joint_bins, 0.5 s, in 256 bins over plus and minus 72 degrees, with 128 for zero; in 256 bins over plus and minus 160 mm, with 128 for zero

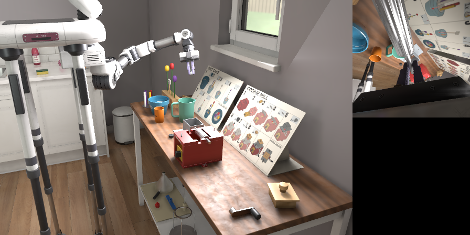R joints -58 98 72 90 57 94 -102, 742 12 276, -7 -46 -89, 89 -43 15, 11. Torso joints 675. Base. Camera 21 -1556 716, 34 86 -39, 93 -37 -1

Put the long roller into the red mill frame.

128 128 128 128 128 128 128 0 128 101 52 128
